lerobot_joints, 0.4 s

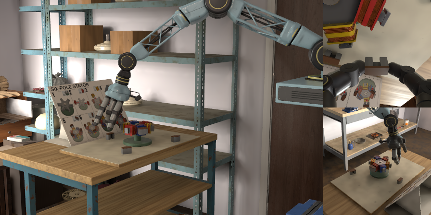R joints -24 60 14 69 -13 36 -75, 826 495 971, 19 20 -96, -41 91 10, 34, tips 0 -30 175, 30 97 175, 0 26 177, -30 100 175. Torso joints 635. Camera -572 1931 1385, 60 -78 -17, -79 -61 0
{"j1.pos": -24.3, "j2.pos": 60.0, "j3.pos": 13.6, "j4.pos": 69.5, "j5.pos": -12.5, "j6.pos": 36.3, "j7.pos": -74.7, "grip.pos": 22, "thumb_x.pos": 0.0, "thumb_y.pos": -30.5, "thumb_z.pos": 175.0, "index_x.pos": 30.3, "index_y.pos": 96.8, "index_z.pos": 175.2, "middle_x.pos": 0.0, "middle_y.pos": 26.4, "middle_z.pos": 176.7, "ring_x.pos": -30.3, "ring_y.pos": 99.5, "ring_z.pos": 174.8, "t1.pos": 634.8}

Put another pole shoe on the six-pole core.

{"j1.pos": -16.8, "j2.pos": 55.6, "j3.pos": 18.7, "j4.pos": 76.7, "j5.pos": -13.5, "j6.pos": 35.9, "j7.pos": -85.6, "grip.pos": 12, "thumb_x.pos": 0.0, "thumb_y.pos": -10.9, "thumb_z.pos": 168.6, "index_x.pos": 30.3, "index_y.pos": 94.5, "index_z.pos": 176.2, "middle_x.pos": 0.0, "middle_y.pos": -2.1, "middle_z.pos": 165.6, "ring_x.pos": -30.3, "ring_y.pos": 99.2, "ring_z.pos": 175.0, "t1.pos": 634.7}
